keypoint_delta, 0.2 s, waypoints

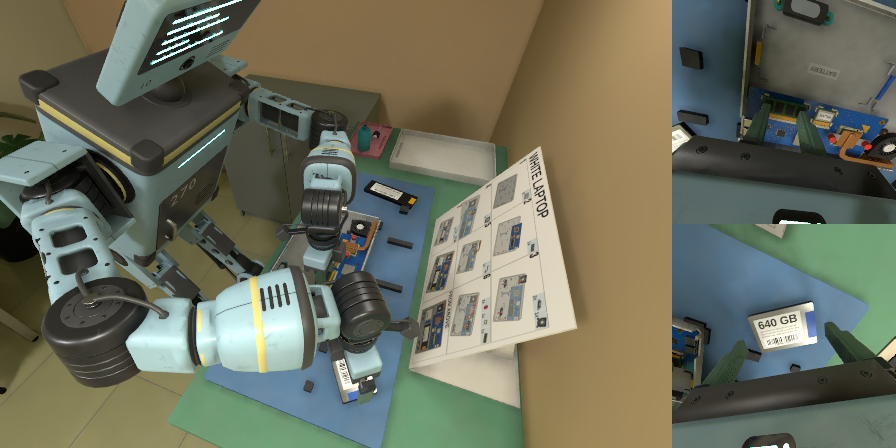R 35 595 231, 0 100 0, 28 0 -96, 108. L -22 601 437, 0 100 0, 32 0 95, 38. Base. Camera 646, 0 71 71, 100 -1 0

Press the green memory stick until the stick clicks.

R500500500 L500504501498500491504500508 B500500500
